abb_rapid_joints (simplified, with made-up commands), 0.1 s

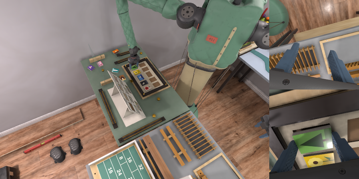R joints 52 102 -135 120 3 -17 27, 96 -616 28, 12 8 -99, -79 61 -5, 67. L joints 21 77 -33 134 73 -90 -17, 504 408 334, 0 0 -100, 92 39 0, 58. Torso joints 944. Base. Camera 1115 -153 1267, -51 -23 -83, -41 91 1
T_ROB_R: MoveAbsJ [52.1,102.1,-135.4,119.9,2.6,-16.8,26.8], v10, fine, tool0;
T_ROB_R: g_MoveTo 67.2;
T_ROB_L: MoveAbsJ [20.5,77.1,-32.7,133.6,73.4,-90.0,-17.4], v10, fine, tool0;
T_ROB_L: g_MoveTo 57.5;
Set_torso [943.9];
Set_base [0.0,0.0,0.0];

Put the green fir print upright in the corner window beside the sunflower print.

T_ROB_R: MoveAbsJ [48.6,101.4,-132.7,118.7,-0.2,-12.7,30.7], v150, fine, tool0;
T_ROB_R: g_MoveTo 62.3;
